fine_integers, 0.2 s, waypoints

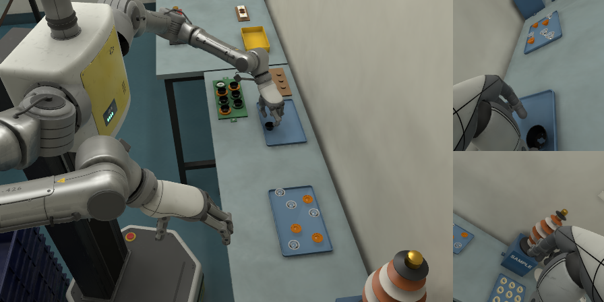R 418 -376 1241, 5 1 -100, 98 18 5, 104, tips 9 -10 133, 25 112 135, 7 113 135, -11 113 131. L 505 402 841, 3 -3 -100, -67 74 -4, 29, tips 15 -19 122, 16 -82 124, 7 -47 80, -11 -43 71. Base. Camera 577 -823 1920, -14 69 -71, 99 16 -3
41842,-37623,124138,19863,23865,590,10370,876,-998,13307,2488,11225,13492,651,11268,13534,-1137,11308,13134,50544,40213,84137,-11172,29195,-635,2922,1456,-1931,12214,1636,-8202,12363,711,-4743,7963,-1105,-4336,7106,0,0,0

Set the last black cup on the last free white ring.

41921,-37633,124103,19961,23769,589,10370,876,-994,13308,2491,11222,13493,655,11266,13535,-1140,11305,13136,50871,40171,82598,-11273,29155,-627,2901,1473,-1928,12240,1651,-8263,12359,712,-4745,7971,-1106,-4340,6992,5,-4,4
